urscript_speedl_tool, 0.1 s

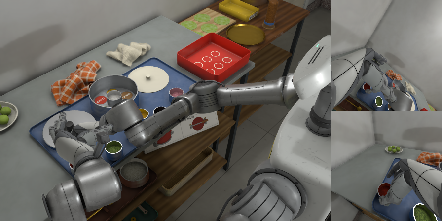R -271 890 705, -35 84 -42, -77 0 64, 43, tips 12 10 134, 16 92 135, 7 47 80, -11 44 71. L -193 641 614, 18 30 94, 98 -2 -19, 104, tips 9 10 133, 25 -112 135, 6 -113 135, -11 -113 131. Base. Camera 966, 1 70 72, 100 -1 0

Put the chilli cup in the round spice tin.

speedl(in_tool([-0.002, 0.005, 0.003, 0.00, 0.00, 0.00]), a=5) # right
rq_move(148) # right
set_thumb([0.000, 0.000, 0.000]) # right
set_index([0.000, 0.000, 0.000]) # right
set_middle([0.000, 0.000, 0.000]) # right
set_ring([0.000, 0.000, 0.000]) # right
speedl(in_tool([0.000, 0.000, 0.000, 0.00, 0.00, 0.00]), a=5) # left
rq_move(0) # left
set_thumb([0.000, 0.000, 0.000]) # left
set_index([0.000, 0.000, 0.000]) # left
set_middle([0.000, 0.000, 0.000]) # left
set_ring([0.000, 0.000, 0.000]) # left
set_base([0.000, 0.000, 0.00])
